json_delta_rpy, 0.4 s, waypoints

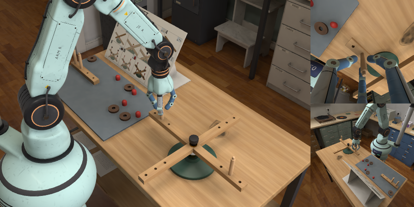R 341 -204 138, -2 -5 -100, -1 -100 5, 27, tips 0 -22 147, 19 11 147, -19 11 146. Base. Camera -504 -771 1039, 62 44 -65, 57 -82 -1

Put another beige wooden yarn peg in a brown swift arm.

{"arm": {"position": {"x": 7.1, "y": 31.8, "z": 65.3}, "rotation": {"roll": 0.4, "pitch": 0.2, "yaw": 0.5}, "thumb": {"thumb_x": 0.0, "thumb_y": -0.1, "thumb_z": 0.0}, "index": {"index_x": -0.2, "index_y": 0.0, "index_z": 0.0}, "middle": {"middle_x": -0.5, "middle_y": 0.4, "middle_z": 0.2}}}
